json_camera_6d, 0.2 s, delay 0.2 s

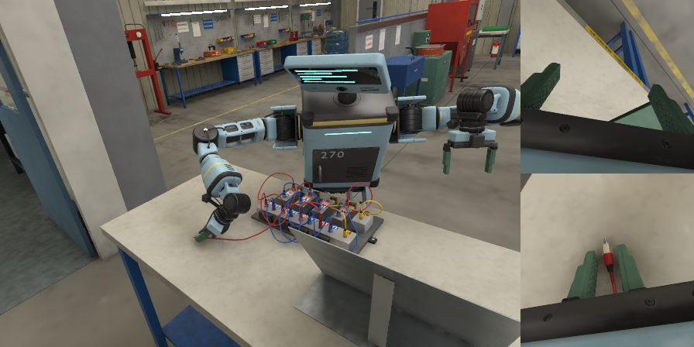R -214 223 1092, -66 60 46, 17 -47 87, 26. L 647 -13 949, 8 96 27, 99 -4 -15, 110. Base. Camera 686, -10 -89 -45
{"right": {"position": [-0.214, 0.223, 1.092], "rotation": [-0.733, -0.648, -0.208, 0.171, -0.471, 0.865], "gripper": 0.026}, "left": {"position": [0.647, -0.013, 0.949], "rotation": [0.131, -0.277, 0.952, 0.988, -0.037, -0.147], "gripper": 0.110}, "base": [0.000, 0.000, 0.000]}

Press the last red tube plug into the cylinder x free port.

{"right": {"position": [-0.213, 0.225, 1.093], "rotation": [-0.731, -0.650, -0.208, 0.171, -0.469, 0.866], "gripper": 0.000}, "left": {"position": [0.647, -0.013, 0.949], "rotation": [0.131, -0.278, 0.952, 0.988, -0.037, -0.147], "gripper": 0.110}, "base": [0.000, 0.000, 0.000]}
